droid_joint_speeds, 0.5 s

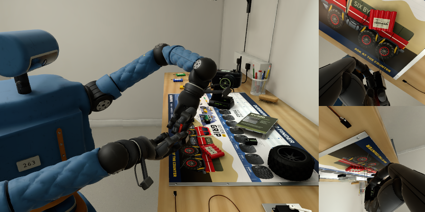R joints 97 -1 -84 77 -53 23 -6, 537 289 1008, 32 90 29, -54 43 -73, 10, tips 14 28 123, 25 65 125, 6 45 63, -14 42 57. L joints -21 124 36 95 151 -81 140, 521 280 1014, 22 -88 -42, 50 -26 82, 0, tips 15 -37 107, 24 -52 109, 6 -44 69, -13 -42 61. Torso joints 209. Camera 907 -133 1333, -69 63 -37, 68 73 -3

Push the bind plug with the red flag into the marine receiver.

[0.00, 0.00, 0.00, 0.00, 0.00, 0.00, 0.00, 1.00, 0.000, 0.000, 0.000, 0.000, 0.000, 0.000, 0.000, 0.000, 0.000, 0.000, 0.000, 0.000, 0.04, -0.03, -0.01, 0.05, -0.02, 0.01, 0.01, 1.00, 0.000, 0.000, 0.000, 0.000, 0.000, 0.000, 0.000, 0.000, 0.000, 0.000, 0.002, 0.002, 0.000]
